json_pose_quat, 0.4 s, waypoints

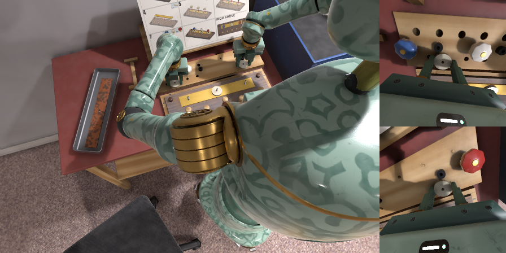R 490 -54 32, 1 0 -100, -10 -99 0, 40. L 466 246 31, -1 1 -100, -10 -99 -1, 40. Base. Camera -84 284 865, 38 -6 -92, -22 -98 -3
{"right": {"position": [0.490, -0.054, 0.032], "rotation": [0.002, -0.999, 0.052, -0.003], "gripper": 0.040}, "left": {"position": [0.466, 0.246, 0.031], "rotation": [0.003, -0.999, 0.051, 0.003], "gripper": 0.040}, "base": [0.000, 0.000, 0.000]}

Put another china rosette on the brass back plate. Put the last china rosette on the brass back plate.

{"right": {"position": [0.490, -0.053, 0.041], "gripper": 0.000}, "left": {"position": [0.467, 0.247, 0.041], "gripper": 0.030}}
